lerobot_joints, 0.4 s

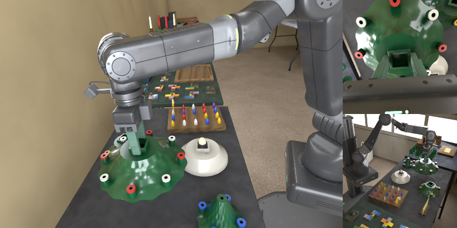R joints -40 42 53 0 86 21, 563 342 176, 0 0 -100, 33 -94 0, 44. Torso joints 301. Base. Camera 300 649 478, 40 -77 -50, -90 -42 -9
{"j1.pos": -40.4, "j2.pos": 41.5, "j3.pos": 52.6, "j4.pos": 0.0, "j5.pos": 85.9, "j6.pos": 20.9, "grip.pos": 40, "t1.pos": 301.2, "forward.pos": 0.0, "left.pos": 0.0, "turn_left.pos": 0.0}

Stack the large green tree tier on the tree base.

{"j1.pos": -37.3, "j2.pos": 29.6, "j3.pos": 67.3, "j4.pos": 0.0, "j5.pos": 83.3, "j6.pos": 17.9, "grip.pos": 31, "t1.pos": 301.5, "forward.pos": -0.1, "left.pos": -0.1, "turn_left.pos": 0.0}
